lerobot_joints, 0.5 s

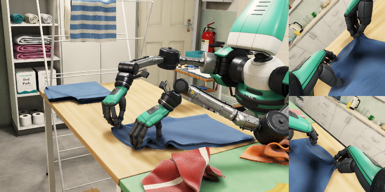R joints 117 29 -97 62 99 -51 19, 742 -94 35, -7 22 -97, 95 31 1, 0, tips 19 52 120, 25 60 127, 4 52 123, -12 51 122, -28 53 109. L joints 86 17 -49 76 40 -82 31, 711 51 17, 0 -3 -100, -98 18 0, 66, tips 15 -6 124, 21 -87 125, 4 -87 125, -13 -84 122, -28 -85 110. Torso joints 104. Base. Camera 1226 901 478, -49 -82 -29, -86 50 3
{"right_j1.pos": 116.8, "right_j2.pos": 29.1, "right_j3.pos": -96.7, "right_j4.pos": 62.4, "right_j5.pos": 99.1, "right_j6.pos": -51.3, "right_j7.pos": 18.6, "right_grip.pos": 0, "right_thumb_x.pos": 19.0, "right_thumb_y.pos": 51.5, "right_thumb_z.pos": 120.2, "right_index_x.pos": 24.7, "right_index_y.pos": 60.4, "right_index_z.pos": 126.7, "right_middle_x.pos": 4.0, "right_middle_y.pos": 51.5, "right_middle_z.pos": 122.6, "right_ring_x.pos": -12.5, "right_ring_y.pos": 50.9, "right_ring_z.pos": 121.8, "right_little_x.pos": -27.9, "right_little_y.pos": 52.8, "right_little_z.pos": 109.4, "left_j1.pos": 86.5, "left_j2.pos": 16.7, "left_j3.pos": -48.9, "left_j4.pos": 75.7, "left_j5.pos": 39.5, "left_j6.pos": -82.0, "left_j7.pos": 31.1, "left_grip.pos": 69, "left_thumb_x.pos": 15.3, "left_thumb_y.pos": -5.8, "left_thumb_z.pos": 124.3, "left_index_x.pos": 20.9, "left_index_y.pos": -87.1, "left_index_z.pos": 125.2, "left_middle_x.pos": 4.3, "left_middle_y.pos": -86.8, "left_middle_z.pos": 125.2, "left_ring_x.pos": -12.8, "left_ring_y.pos": -84.0, "left_ring_z.pos": 121.9, "left_little_x.pos": -27.6, "left_little_y.pos": -85.2, "left_little_z.pos": 109.6, "t1.pos": 104.2, "forward.pos": 0.0, "left.pos": 0.0, "turn_left.pos": 0.0}

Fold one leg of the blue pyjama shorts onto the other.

{"right_j1.pos": 116.8, "right_j2.pos": 29.0, "right_j3.pos": -96.7, "right_j4.pos": 62.2, "right_j5.pos": 99.1, "right_j6.pos": -51.3, "right_j7.pos": 18.5, "right_grip.pos": 0, "right_thumb_x.pos": 19.7, "right_thumb_y.pos": 75.2, "right_thumb_z.pos": 105.4, "right_index_x.pos": 19.2, "right_index_y.pos": 36.5, "right_index_z.pos": 116.5, "right_middle_x.pos": 4.6, "right_middle_y.pos": 47.9, "right_middle_z.pos": 120.6, "right_ring_x.pos": -12.5, "right_ring_y.pos": 51.0, "right_ring_z.pos": 121.9, "right_little_x.pos": -27.7, "right_little_y.pos": 53.2, "right_little_z.pos": 109.4, "left_j1.pos": 86.1, "left_j2.pos": 16.7, "left_j3.pos": -49.1, "left_j4.pos": 75.4, "left_j5.pos": 39.5, "left_j6.pos": -81.6, "left_j7.pos": 31.0, "left_grip.pos": 8, "left_thumb_x.pos": 16.4, "left_thumb_y.pos": -40.6, "left_thumb_z.pos": 119.6, "left_index_x.pos": 21.0, "left_index_y.pos": -62.8, "left_index_z.pos": 122.8, "left_middle_x.pos": 4.3, "left_middle_y.pos": -68.3, "left_middle_z.pos": 123.2, "left_ring_x.pos": -12.8, "left_ring_y.pos": -68.9, "left_ring_z.pos": 121.9, "left_little_x.pos": -27.7, "left_little_y.pos": -70.7, "left_little_z.pos": 109.5, "t1.pos": 104.0, "forward.pos": 0.0, "left.pos": 0.0, "turn_left.pos": 0.0}
